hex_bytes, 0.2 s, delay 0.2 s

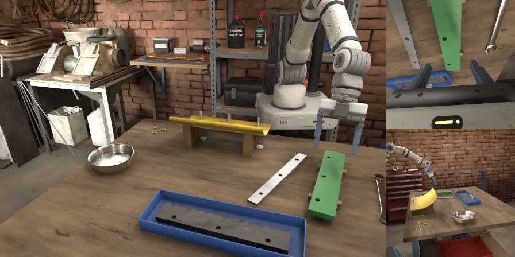R 360 394 688, -21 91 -36, 87 0 -49, 80. Base. Camera 529, -2 43 90, 100 4 0

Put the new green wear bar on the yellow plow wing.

83180486E800800800463800800800
